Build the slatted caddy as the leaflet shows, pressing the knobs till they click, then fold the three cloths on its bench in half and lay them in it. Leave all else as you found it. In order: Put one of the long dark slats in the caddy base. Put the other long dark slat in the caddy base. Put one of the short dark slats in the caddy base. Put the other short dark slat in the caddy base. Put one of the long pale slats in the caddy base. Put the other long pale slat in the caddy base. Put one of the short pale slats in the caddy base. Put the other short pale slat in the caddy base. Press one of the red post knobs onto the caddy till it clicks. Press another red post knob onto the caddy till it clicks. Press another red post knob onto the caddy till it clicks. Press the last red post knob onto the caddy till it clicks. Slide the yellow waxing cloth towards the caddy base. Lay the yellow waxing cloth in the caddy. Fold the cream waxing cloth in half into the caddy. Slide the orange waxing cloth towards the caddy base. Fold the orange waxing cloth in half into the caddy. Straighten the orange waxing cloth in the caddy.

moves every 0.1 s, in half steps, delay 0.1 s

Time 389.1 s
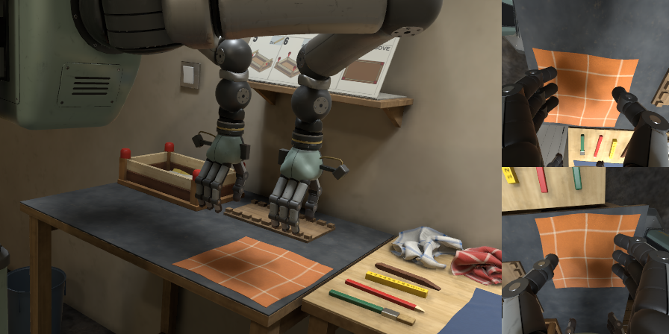C513 R532581501501600500441501420073t500454645i523545647m500545647r477545647e551477436 L494583529500600499559501580074t500546645i523455647m500455647r477455647e446479574

hold
hold
hold
R496514501 L498514502
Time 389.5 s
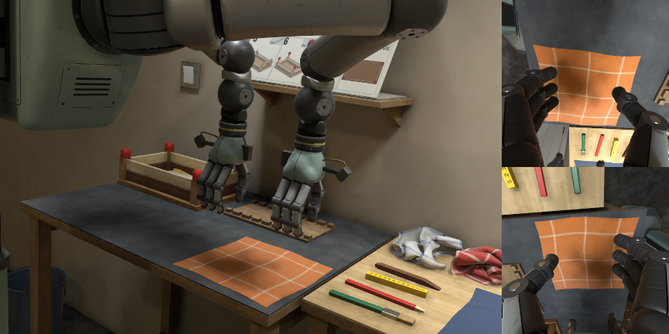C513 R534582499500600501440501420073t500454645i523545647m500545647r477545647e551478435 L495583527499600500560500580074t500546645i523455647m500455647r477455647e446479573

R497534497 L500532500
R499550496498502502500 L502548498500502500500
R499558496 L504556501
R497558497500502500500 L503554503498502500500
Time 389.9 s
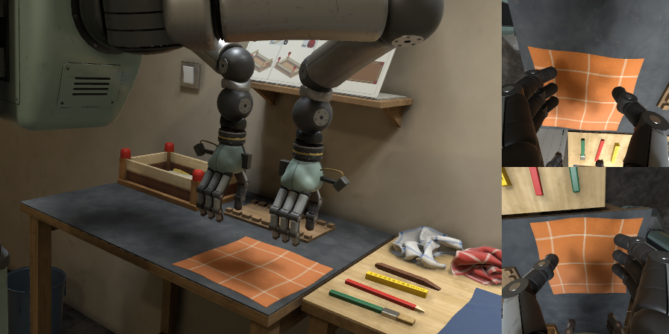C513 R534590499500600500440500420073t500454645i523545647m500545647r477545647e552483438 L496591527499600500560501580074t500546645i523455647m500455647r477455647e448486572

R496552499500504500500 L502548502498502500500
R494546499498504500500 L498544500
R497540497 L498540500500502498500
R496534499 L498534500
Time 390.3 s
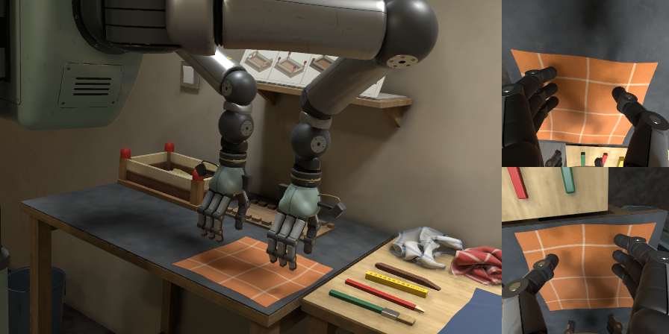C513 R533601499500600499438499421073t500454645i523545647m500545647r477545647e552488440 L496601528499600499561502579074t500546645i523455647m500455647r477455647e449491571

R498528500e498510518 L498528500
R498524500500500500500e499512514 L498524502e506514491
R498518500e499514506 L496520501
R498514502e498512508 L498514500
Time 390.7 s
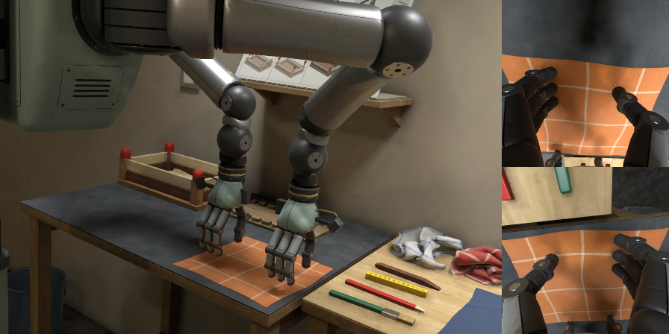C513 R533608498500600498438498422073t500454645i523545647m500545647r477545647e551492443 L497608528499600499561501579074t500546645i523455647m500455647r477455647e450496569

R498510500e498510508 L496510499
R498504500e499506506 L498504500
R496502499e499504504 L498502500
Re499502504
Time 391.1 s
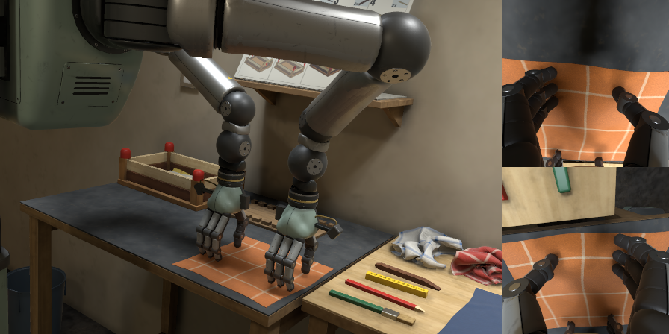C513 R533611498500600498438499422073t500454645i523545647m500545647r477545647e551493443 L497611528500600499561501579074t500546645i523455647m500455647r477455647e450497569

L496500499
hold
hold
hold
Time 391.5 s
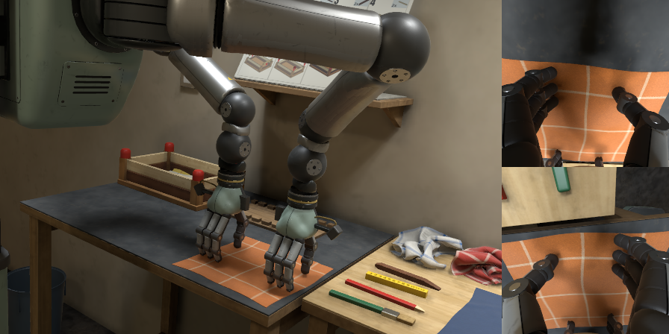C513 R533611498500600499438499422073t500454645i523545647m500545647r477545647e551493443 L497611528500600499561501579074t500546645i523455647m500455647r477455647e450497569

R498500500
R498502500 L498502500
R498502500 L498504500
R498504500 L498504500
R496504499 Lt500501499
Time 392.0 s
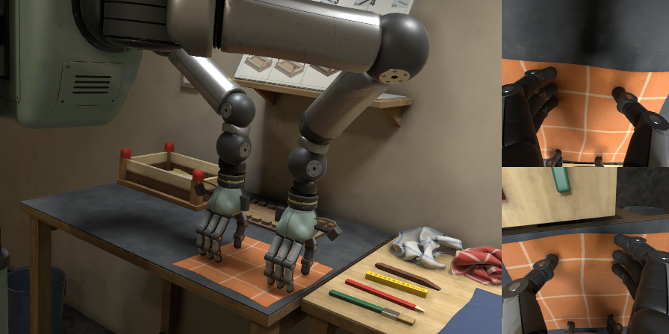C513 R533612498500600499438499422073t500454645i523545647m500545647r477545647e551494443 L497611528500600499561501579074t500546645i523455647m500455647r477455647e450497568

R498504502
R498504502m500501500
Rt500499500 Li500499500
L498504500500500500500
hold
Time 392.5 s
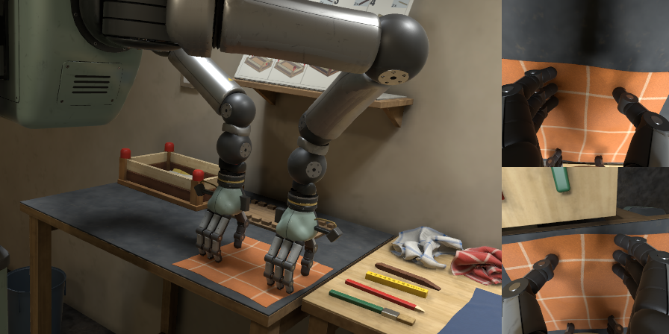C513 R533612498500600498438499421074t500454645i523545646m500545647r477546647e551494444 L497611528499600499561501579075t500547645i523455647m500455647r477455647e450497568

L496502499
Rt500498500
hold
Lt500501501
Rt500501500i500498500m500499500r500499500 Lt500498501i500502500m500502500r500502500
R496502499t500504500i500495500m500495500r500495500 Lt500495500i500505500m500505500r500505500
Rt500505500
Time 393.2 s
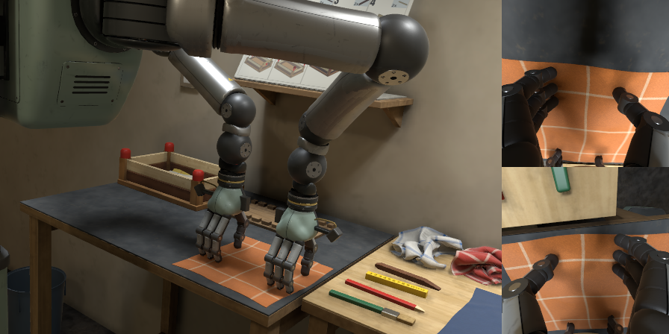C513 R533612498500600498438499421074t500454645i523545646m500545647r477545647e551494443 L497611528499600499561501579074t500547645i523455646m500455647r477455647e450497568

Ri500495500 L498504502498500500500i500505500m500505500r500505500
Ri500495500m500495500r500495500 Lt500495500i500505500m500505500r500505500
Rt500505500i500495500m500495500r500495500 Lt500495500i500505500m500505500r500505500
R498504500i500495500 Lt500495500i500505500m500505500r500505500
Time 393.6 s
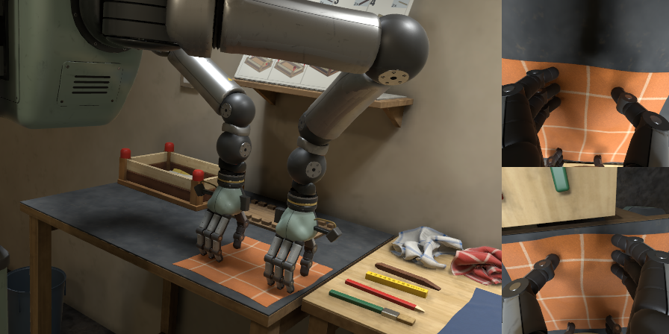C513 R533612498500600498438499421069t500455645i523541646m500542647r477543647e551494443 L497611528500600498561502579068t500545645i523458646m500459647r477459647e450498569

Rt500505500i500495500m500495500r500495500 Li500505500m500505500r500505500
Ri500495500 L498502500t500495500i500505500m500505500r500505500
Rt500505500i500495500m500495500r500495500 Lt500495500i500505500m500505500r500505500
Ri500495500r500495500 L498504502t500495500i500505500m500505500r500505500
R500502500t500505500i500495500m500495500r500495500 Lt500495500i500505500m500505500r500505500
Ri500495500r500495500 Li500505500m500505500r500505500
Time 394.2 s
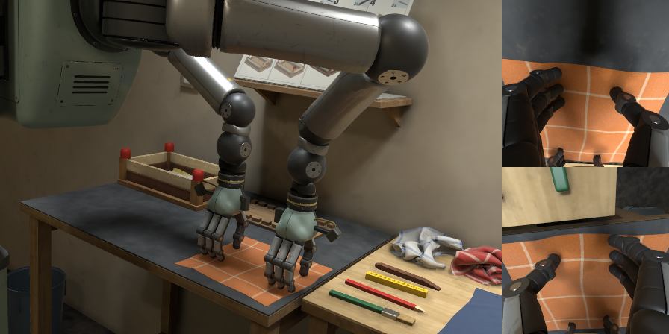C513 R533612498500600498438499421065t500457645i523537647m500540647r477540647e551494443 L497611528499600498561502579062t500543645i523462647m500463647r477465647e450498569

Rt500505500i500495500m500495500r500495500 Lt500499500i500505500m500505500r500505500
R498504500t500505500i500495500m500495500r500495500 L498502502i500505500m500505500r500505500
Ri500495500m500495500r500495500 Li500505500m500505500r500505500
Rt500505500i500495500m500495500r500495500 Li500505500m500506500r500506500
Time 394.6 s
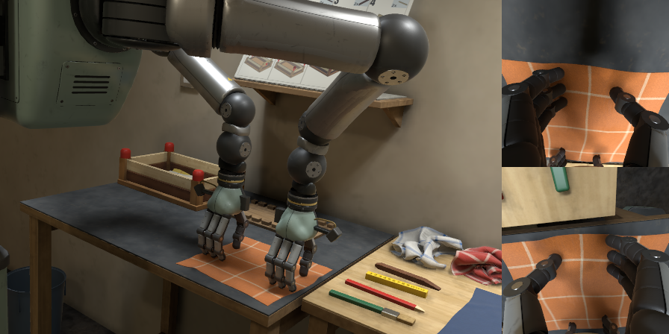C513 R533612498500600498438499421061t500458645i523534647m500537647r477537647e551494443 L497611528499600498561502579059t500543645i523465647m500466647r477468647e450498569

Ri500495500m500495500r500495500 L498504502i500505500
R500502502t500505500i500495500m500495500r500495500 Li500505500m500506500r500506500
Rt500505500i500495500m500494500r500494500 Lt500499500i500505500m500506499r500506499
R498504500t500505500i500495500 Li500505500r500506499
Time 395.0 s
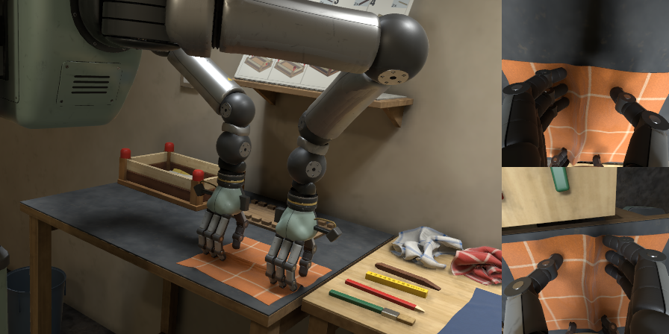C513 R533612498500600498438499421056t500460645i523530647m500534647r477534647e551494444 L496611527499600497562503579056t500543645i523468647m500470647r477471647e450498569

R498504500t500505500i500494500m500494500r500494500 L499502504i500505499m500506499r500506499
Li500506500m500505500r500505500
Rt500505499i500494499m500494499r500494499 Li500501500m500504500r500505500
R498502500t500505499i500494499m500494499r500494499 L498504502m500504500
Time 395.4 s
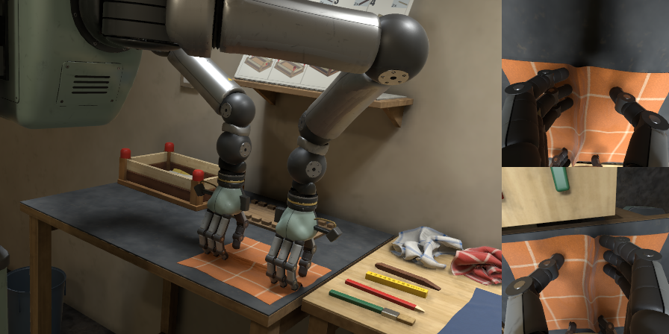C513 R533612498500600498438498421052t500462645i523526647m500532647r477532647e551494443 L496611528499600498561502579050t500543645i523470647m500475646r477477646e450498569

Rt500505499m500494499r500494499 Lm500505500r500505500
R498502500t500505500i500495500m500495500r500495500 L498504502500500500500r500505500
Rt500505500m500495500r500495500 Lm500504500
Rt500505500i500496500m500495500r500495500 Lm500505500r500506500
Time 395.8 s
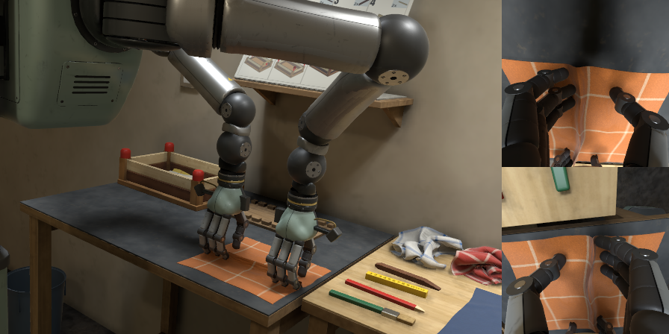C513 R533612498500600499438499421045t500465645i523521646m500527647r477528647e551494443 L497611528499600498562502579045t500542645i523470647m500480646r477479647e450498569

Rt500505500i500495500m500495500r500494500 Lr500501499
Rt500505500m500495500r500494500 Lm500504500
Rt500505500i500496500m500494500 Lm500505500
Rt500505500i500495500r500498499
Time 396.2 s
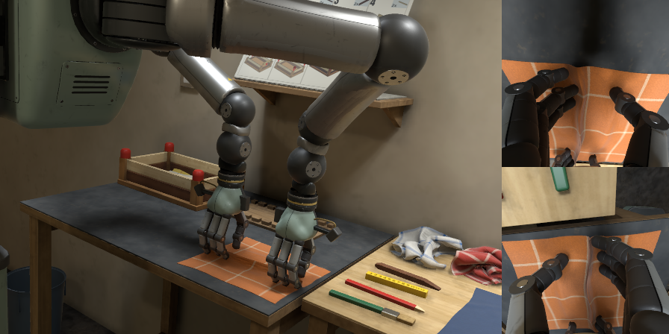C513 R533612498499600498438498421036t500469645i523516646m500522647r477526647e551494443 L496611528499600498562502579042t500543645i523470647m500483647r477480646e450498569

R500502500500502500500t500505500m500494499 Lm500502500r500499500
R500504500t500505500i500495500m500493499 L500502502t500496500i500502500m500502499r500501500
Rt500503500i500513500m500506499r500502500 Lt500493500i500503500m500503499r500502500
Ri500515500m500509500
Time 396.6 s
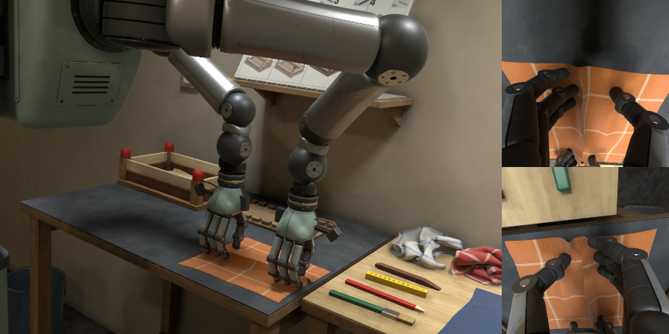C513 R533612499499600499438499422029t500471645i523512647m500518647r477524646e551494443 L497611528499600498561502579040t500542645i523470647m500484647r477481646e450498569

Rt500502500i500518500m500510500 Lt500494500m500503499r500502500
Ri500513500m500504500 L496504499
Ri500509500 Lt500497500m500502500
Rm500499500
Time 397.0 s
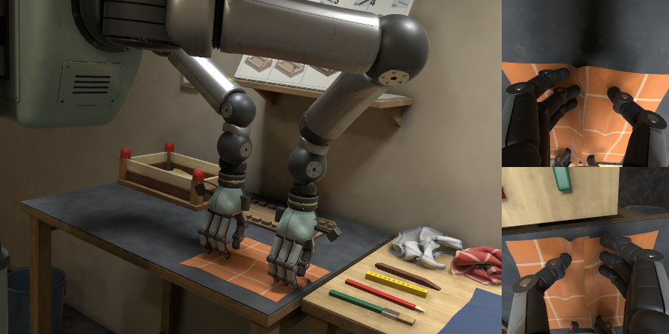C513 R533612499500600499438499422037t500472645i523530646m500527647r477526646e551494443 L497611528499600498561502579036t500539645i523471647m500486646r477483646e450498569

Rt500502500 Lt500498500
Rt500503499r500499500
Rt500506499i500497500m500498500r500498500 Lt500499500
Rt500505499i500498500m500499500 Li500501500m500499501r500498501
Rt500497500i500503500m500506500r500506500 Lt500502500i500495500m500489501r500490501
Rt500486500i500511500m500515500r500516500 Lt500505500i500487500m500476501r500478501
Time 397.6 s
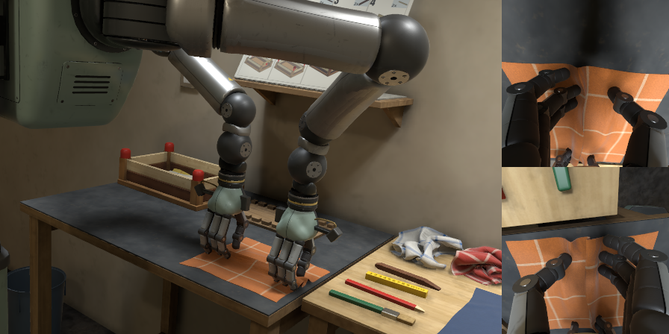C513 R533612499500600499438499422035t500473645i523531646m500526647r477524646e551494443 L497611528499600498561502579036t500540645i523471647m500486646r477483646e450498569

Rt500481500i500514500m500519500r500520500 Lt500507500i500484500m500473500r500475500
Rt500479500i500514500m500518500r500519500 Lt500508500i500484500m500472499r500476499
Rt500481500i500511501m500515500r500515500 Lt500507501i500487500m500476499r500479499
Rt500484499i500508500m500511499r500511499 Lt500507500i500490499m500481498r500485498
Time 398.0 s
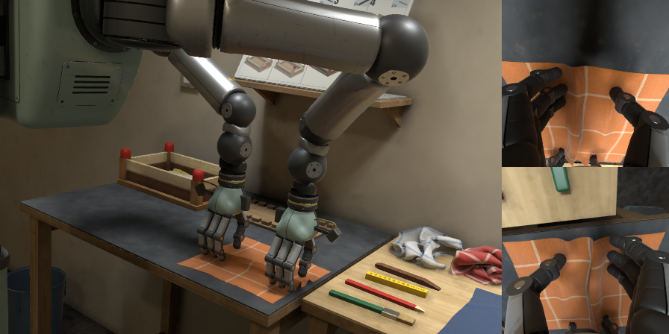C513 R533612498499600499438499422061t500462645i523542646m500540647r477541647e551494443 L497611528499600498561502579061t500543645i523459647m500464647r477461647e450498569

Rt500488499m500508499 Lm500495500r500497500
Rt500497500i500504500r500503500 Lt500506500m500503501r500504501
Rt500507500i500499500m500496500r500496500 Lt500503500i500499500m500502501r500502501
Rt500515501i500495501m500491501r500492501 Lt500497500i500504501m500503501r500502501
